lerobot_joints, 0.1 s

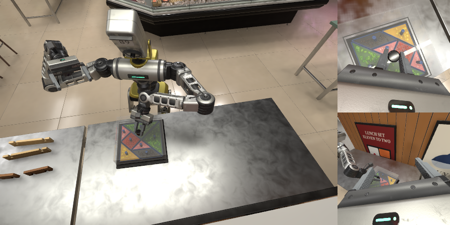R joints 74 64 -5 130 -81 79 16, 342 -193 1307, 72 64 -26, 69 -69 20, 110. L joints 100 31 -94 134 -120 81 86, 385 32 992, 55 -21 -81, -36 -93 0, 29. Torso joints 388. Base. Camera 800 246 1782, -58 -6 -81, -9 100 -1
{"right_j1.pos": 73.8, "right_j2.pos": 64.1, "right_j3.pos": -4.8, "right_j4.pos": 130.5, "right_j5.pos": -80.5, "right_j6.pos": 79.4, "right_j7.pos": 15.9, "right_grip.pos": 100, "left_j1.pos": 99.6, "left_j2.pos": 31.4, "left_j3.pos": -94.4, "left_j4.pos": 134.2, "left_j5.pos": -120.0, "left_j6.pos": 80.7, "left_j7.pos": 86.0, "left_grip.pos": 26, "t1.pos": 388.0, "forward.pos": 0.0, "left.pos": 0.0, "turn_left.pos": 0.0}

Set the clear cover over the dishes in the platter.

{"right_j1.pos": 73.7, "right_j2.pos": 64.1, "right_j3.pos": -4.8, "right_j4.pos": 130.5, "right_j5.pos": -80.5, "right_j6.pos": 79.4, "right_j7.pos": 15.9, "right_grip.pos": 100, "left_j1.pos": 98.6, "left_j2.pos": 31.3, "left_j3.pos": -95.1, "left_j4.pos": 134.6, "left_j5.pos": -121.7, "left_j6.pos": 80.7, "left_j7.pos": 86.5, "left_grip.pos": 17, "t1.pos": 388.1, "forward.pos": -0.1, "left.pos": 0.1, "turn_left.pos": 0.0}
